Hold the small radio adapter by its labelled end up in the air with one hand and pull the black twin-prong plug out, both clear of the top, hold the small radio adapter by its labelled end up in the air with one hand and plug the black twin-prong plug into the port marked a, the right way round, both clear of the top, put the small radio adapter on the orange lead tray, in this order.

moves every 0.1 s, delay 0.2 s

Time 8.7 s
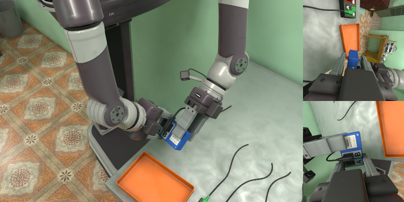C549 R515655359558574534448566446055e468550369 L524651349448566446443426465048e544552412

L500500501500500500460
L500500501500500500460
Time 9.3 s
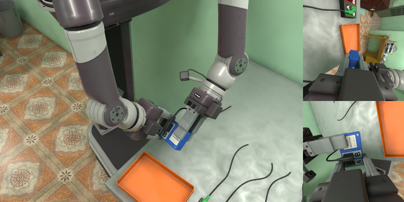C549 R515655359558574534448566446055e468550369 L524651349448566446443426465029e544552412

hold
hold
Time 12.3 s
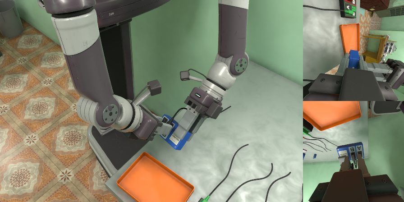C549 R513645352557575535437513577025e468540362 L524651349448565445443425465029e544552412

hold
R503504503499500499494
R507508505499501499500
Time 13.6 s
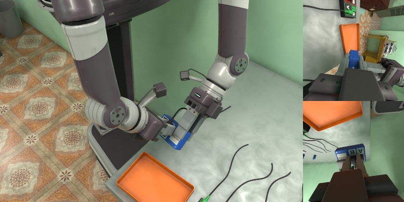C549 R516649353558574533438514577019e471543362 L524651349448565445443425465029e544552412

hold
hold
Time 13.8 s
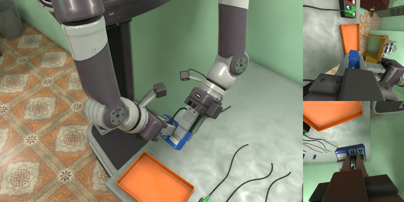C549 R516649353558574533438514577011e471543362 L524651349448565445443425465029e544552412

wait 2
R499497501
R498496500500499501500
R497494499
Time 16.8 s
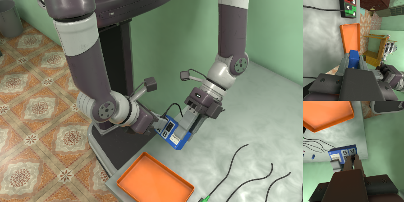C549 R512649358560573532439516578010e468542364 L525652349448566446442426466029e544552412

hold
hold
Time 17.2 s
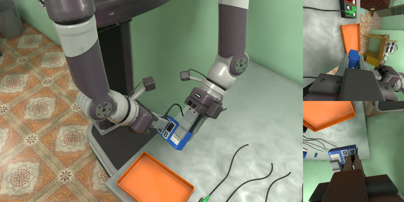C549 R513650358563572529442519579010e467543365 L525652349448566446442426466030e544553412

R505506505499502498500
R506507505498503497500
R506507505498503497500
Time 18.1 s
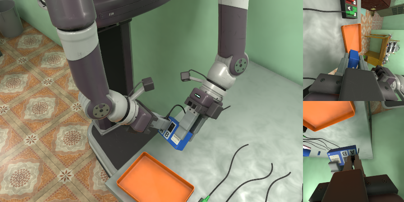C549 R515653360569569523447526581010e467547366 L525653349449567446440428466031e544553412

hold
R499498501501499503500
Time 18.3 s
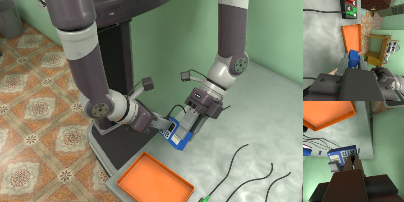C549 R515653360570568522448527581010e467547366 L525652349450567446439428467032e544552412

R496494499501498505500
R495492499502497506500 L497495500
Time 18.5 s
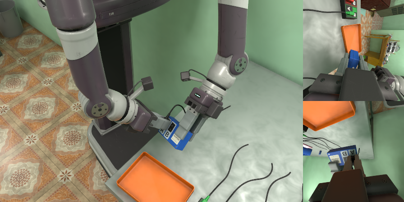C549 R515653360570568522449527581010e467547366 L525652349450567446439428467031e544552412

R496493499502497505500
R497495499501498503500
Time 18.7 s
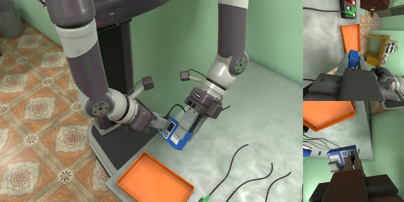C549 R514652359567570523447525581010e467545366 L525651349448566445442426466031e544552412

R499497500
hold
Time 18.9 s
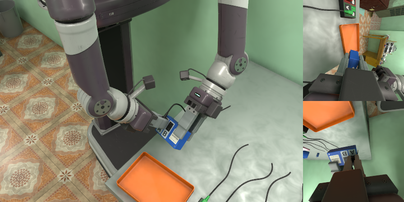C549 R513651359564573526444521580010e467543366 L524651349448565445443425465031e544552412

hold
R500499501500500500520
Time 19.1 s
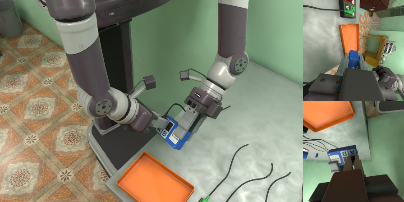C549 R513650359563573527443520580010e468543366 L524651349448565445443425465030e544552412

hold
hold
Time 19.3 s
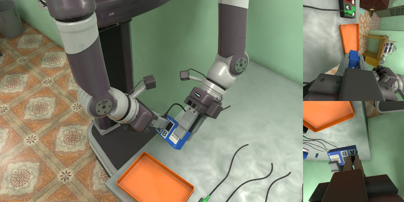C549 R513650359563573527443520579010e468543366 L524651349448565445443425465030e544552412

hold
R496495500498499499504
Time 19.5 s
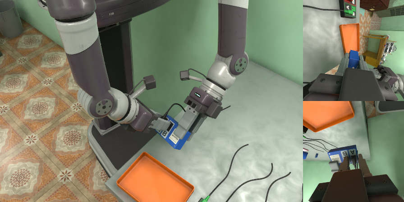C549 R513650359563573527443520579030e468543365 L524651349448565445443426465030e544552412

R491488497496496498500
R490487497488486495536
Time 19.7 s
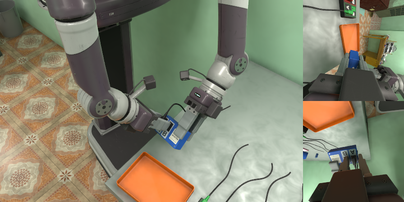C549 R513650359563573527443520580030e468543365 L524651349448565445443426465030e544552412

R494493499476472490500
R498498501467462486500
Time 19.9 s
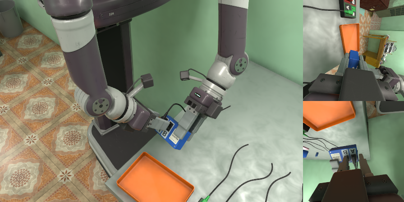C549 R511648358563573526441523578034e466541366 L524651349448565445443426465030e544552412

R500500501464459485500
R501499501464458485500
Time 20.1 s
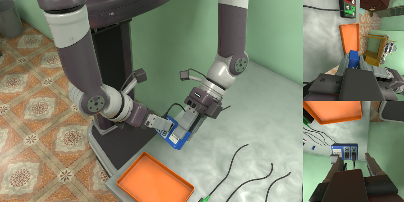C549 R509647358563573526430538561070e464540367 L524651349448565445443426465030e544552412

R501499502464458485500
R501499499469465488500
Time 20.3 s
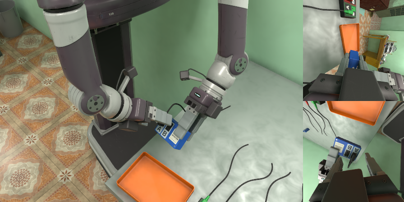C549 R509647357563573526423558526070e464541369 L524651349448565445443426465030e544552412

R503499493479476492500
R505500490487484495500
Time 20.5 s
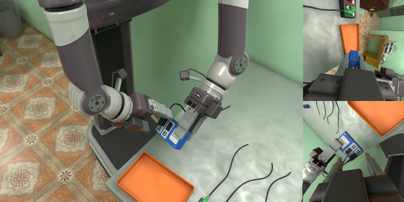C549 R510647358563573527428568486070e463542371 L524651349448565445443426465030e544552412

R507501489490488496500
R510505493492491496500
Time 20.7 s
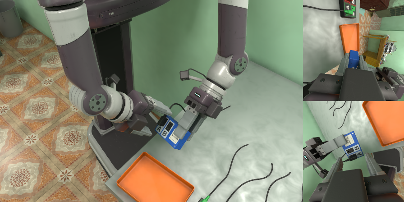C549 R510647356563573526437568461070e463543371 L524651349448565445443426465030e544552412

R515513501495495498500
R517517506497498499500
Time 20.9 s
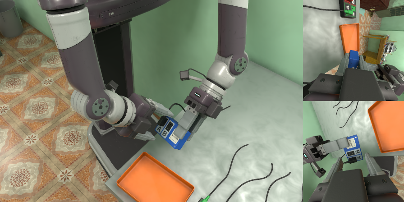C549 R512647353563573527444566451070e464544370 L524651349448565445443426465030e544552412

R515516507
R509511505
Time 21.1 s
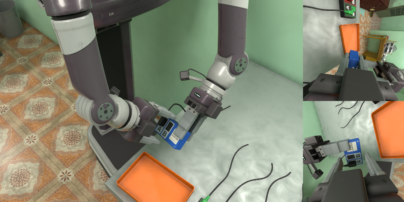C549 R515650353563573527447566446070e466547370 L524651349448565445443426465030e544552412

Re502506503
hold
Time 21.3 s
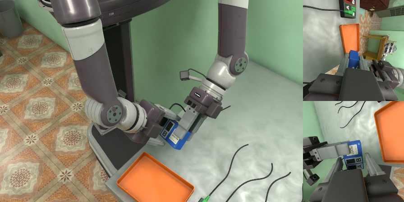C549 R518653354563573527448565444070e468550370 L524651349448565445443426465030e544552412

R500498501
hold
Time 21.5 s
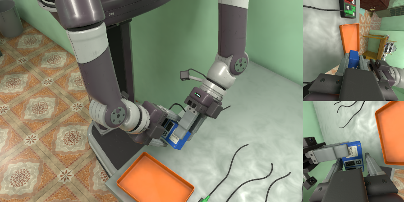C549 R519655355563573527448565445070e468552370 L524651349448565445443426465030e544552412

R500500501500500500460
R500500501500500500460
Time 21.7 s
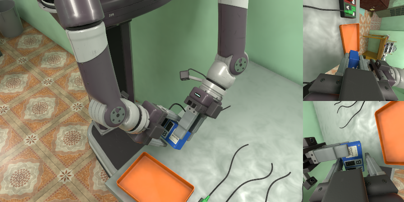C549 R519654355563573527448565445070e468552371 L524651349448565445443426465030e544552412

R500500501500500500460
R500499502500500500490
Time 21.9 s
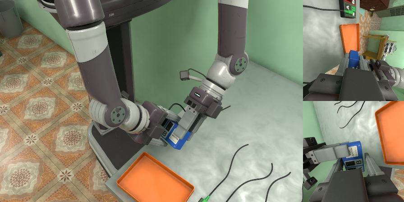C549 R519655355563573527448565445055e468552371 L524651349448565445443426465030e544552412

R500499502500500500490
R500499501500500500490
hold
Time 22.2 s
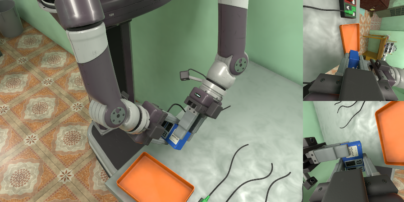C549 R519655355563573527448565445055e468552371 L524651349448566445443426465030e544552412

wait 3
L500499502500500500526
hold
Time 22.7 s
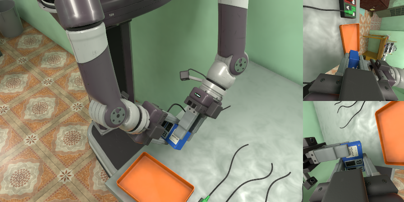C549 R519655355563573527448565445055e468552371 L524651349448566445443426465030e544552412

hold
hold
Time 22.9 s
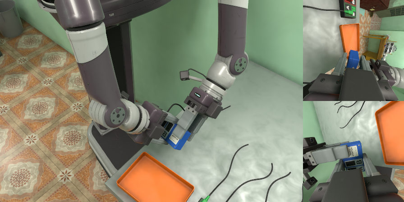C549 R519655355563573527448565445055e468552371 L524651349448566445443426465055e544552412

L504493506
L512484514
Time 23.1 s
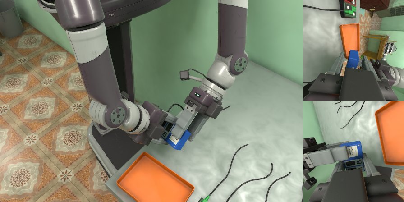C549 R519655355563573527448565445055e468552371 L524651349448566445443426465056e544552412

R498500499498500502500 L518476520
R496501493496499506500 L520474522
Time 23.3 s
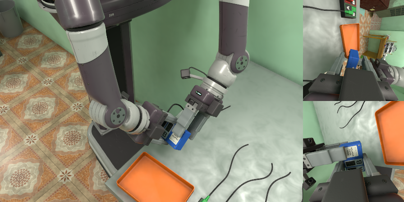C549 R519655355563573527448565445055e468552371 L526649350448566445443426465056e544551413

R493503487494497511500 L519476521
R491505481493496514500 L516480517
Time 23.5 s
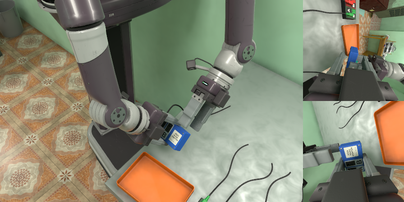C549 R518655354561574526447563444055e468552371 L530644354448566445443426465056e547546416

R490505478491496515500 L510486512
R490505477490496516500 L504493506
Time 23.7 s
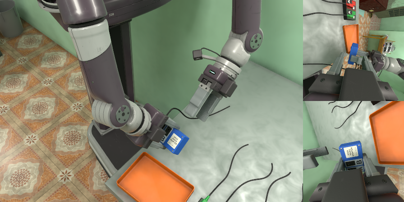C549 R517656351554581524443556440055e469551370 L534640359448565445443426465056e549541419

R489505478491496516500
R489504477491496516500
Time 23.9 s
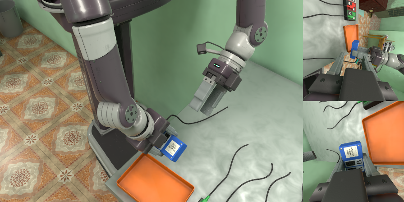C549 R515657346545587520440546435055e471549369 L535637360448565445443426465056e551538421

R489504477490496516500 L500499501
R489505477490496516500
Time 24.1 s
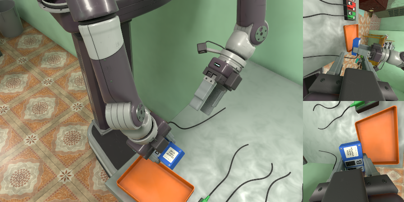C549 R513659341534593516437535431055e474548368 L535637361448566445443426465056e551538422

R489506478491496516500
R490508479491497515500
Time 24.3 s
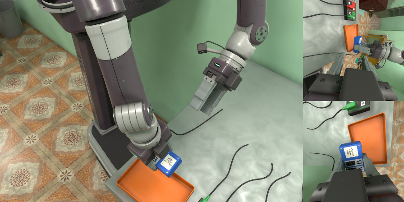C549 R510660336523597510436523427055e476548366 L535637360448566445443426465056e551538422

R492511482492497512500
R494516488495498508500
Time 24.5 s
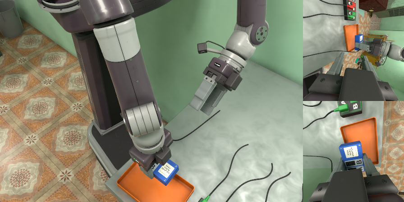C549 R508662331511599505436511424055e479548365 L536637361448566445443426465056e551538422

R497514494497499504500
R499507499
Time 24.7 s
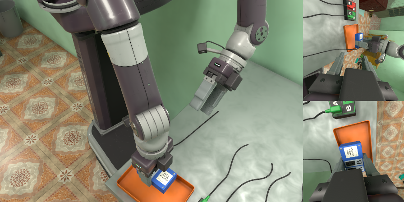C549 R507665327504600501437503422055e482551364 L536637361448566445443426465056e551538422

hold
hold
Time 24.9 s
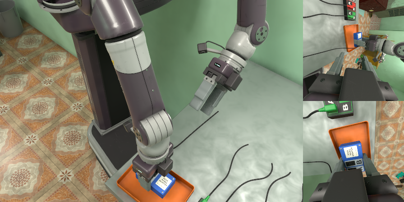C549 R506668326502600499437500422055e483554363 L536637360448566445443426465056e551538422

R499499501
hold
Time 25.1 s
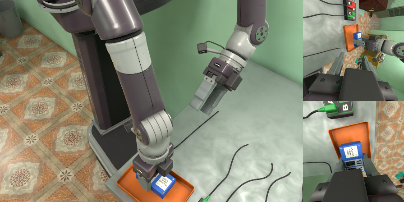C549 R506668326502600499437500422055e483554363 L535637361448566445443426465056e551538422

hold
hold
hold
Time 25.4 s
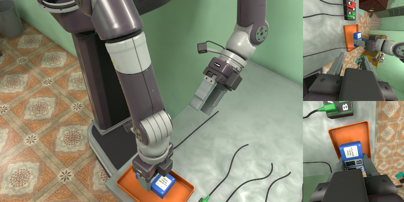C549 R506668326502600499437500422055e483554363 L536637361448566445443426465056e551538422

R499497501 L499500501
hold
hold
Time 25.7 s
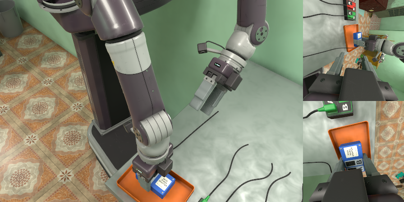C549 R506668326502600499437500422055e483554363 L536637360448566445443426465056e551538422

R500499501 L500499501
hold
R500500501
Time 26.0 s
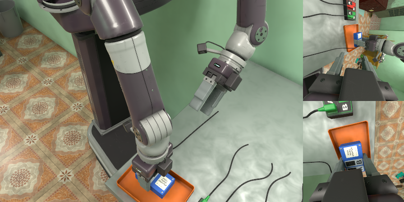C549 R506668326502600499437500422055e483554363 L535637360448566445443426465056e551538421

R500509501
R500518501
R500520501
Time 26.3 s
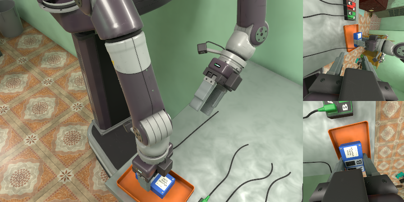C549 R506668326502600499437500422055e483554363 L535637360448566445443426465056e551538421

R500516501499500500500
R500510501
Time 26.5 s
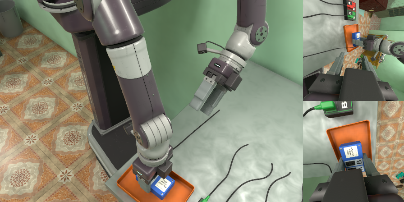C549 R506672327501600499437500422055e483558363 L535637360448566445443426465056e551538421

R499506501
R499503501
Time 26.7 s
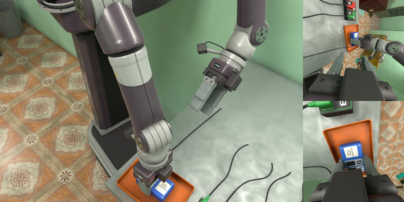C549 R506676326501600499437500422055e484561362 L536637360448566445443426465056e551538421

hold
hold
